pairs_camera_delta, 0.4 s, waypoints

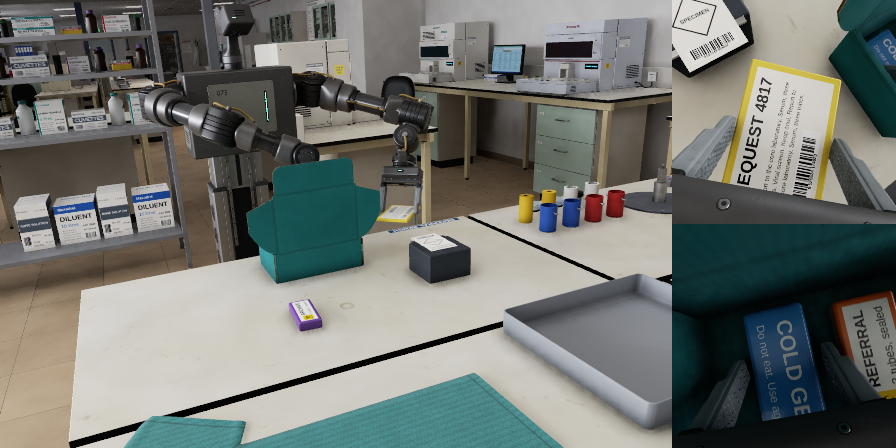R -32 86 1551, 22 97 -10, -92 18 -34, 69. L 181 -43 1599, -12 98 -14, -92 -5 39, 89. Base. Camera 587, -6 -95 -31

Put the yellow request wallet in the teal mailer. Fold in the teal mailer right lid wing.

R: position x=-11 y=-66 z=-19 rotation rx=-0.2 ry=+0.1 rz=-0.4 grip=-40 | L: position x=-81 y=+5 z=+2 rotation rx=+1.8 ry=+20.5 rz=+7.3 grip=-3 | base forward=+0 left=+0 turn_left=+0.1
